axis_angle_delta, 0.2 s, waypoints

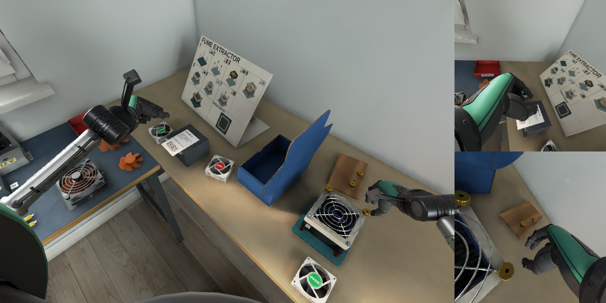R 494 -315 49, 0 0 -100, 100 -1 0, 25, tips 15 27 124, 24 67 126, 6 67 125, -10 40 66, -21 39 59. L 524 334 247, 65 -41 -64, -54 -84 0, 8, tips 15 -31 124, 15 -63 125, 7 -44 74, -10 -40 66, -21 -39 60. Base. Head 15 48. Camera 82 20 651, 64 17 -75, 26 -97 0

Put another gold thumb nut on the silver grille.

right position: 0.0 0.0 -0.1; thumb: 0.0 0.0 0.0; index: -0.1 0.0 0.0; middle: 0.0 0.0 0.0; ring: 0.0 0.0 0.0; little: 0.0 0.0 0.0
left position: 0.0 0.0 0.0; gripper: 0.8; thumb: 0.0 0.1 0.0; index: 0.0 0.1 0.0; middle: 0.0 0.0 0.0; ring: 0.0 0.0 -0.1; little: 0.0 0.0 -0.1
base: 0.0 0.0 0.0
head: -0.1 0.0
